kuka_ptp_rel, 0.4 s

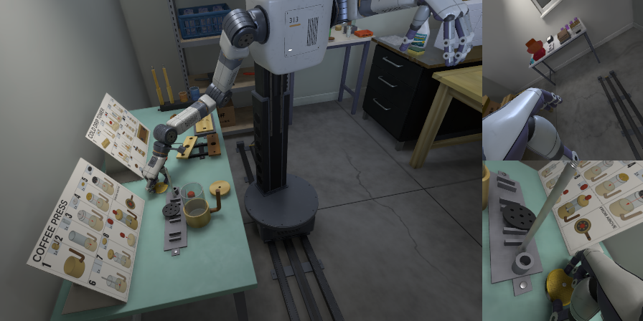R joints -31 6 64 95 32 -49 -3, 114 -651 8, 1 -1 -100, 50 -87 2, 31, tips 15 16 111, 15 78 113, 6 45 66, -10 42 58, -22 41 53. L joints 105 12 -74 80 66 -97 63, 610 -13 544, 0 0 -100, -100 0 0, 96, tips 15 12 123, 21 -106 124, 4 -106 125, -13 -107 122, -28 -104 102. Torso joints 780. Base. Camera 1015 -647 776, -72 29 -63, 43 90 -8

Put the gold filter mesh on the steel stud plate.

R: PTP_REL {A1 -0.23, A2 0.06, A3 0.19, A4 0.83, A5 0.00, A6 -0.75, A7 0.38}
R: GRIP(36.4)
R: SET_thumb({thumb_x -0.6, thumb_y -4.0, thumb_z 6.9})
R: SET_index({index_x -0.3, index_y 5.3, index_z 7.9})
L: PTP_REL {A1 0.01, A2 -0.06, A3 -0.01, A4 -0.07, A5 -0.01, A6 0.00, A7 -0.01}
